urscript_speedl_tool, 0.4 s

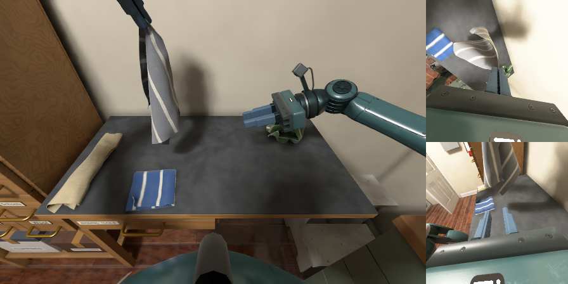R 92 258 373, -95 32 2, 2 1 100, 26. L -133 46 396, 29 86 42, 55 -51 66, 2. Base. Head 0 42. Camera 1290, 0 67 74, 100 0 0

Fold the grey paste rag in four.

speedl(in_tool([0.000, 0.000, 0.000, 0.00, 0.00, 0.00]), a=5) # right
rq_move(194) # right
speedl(in_tool([0.020, -0.002, 0.004, 0.17, 0.46, 0.44]), a=5) # left
rq_move(245) # left
set_base([0.000, 0.000, 0.000])
set_head([0.00, 0.00])
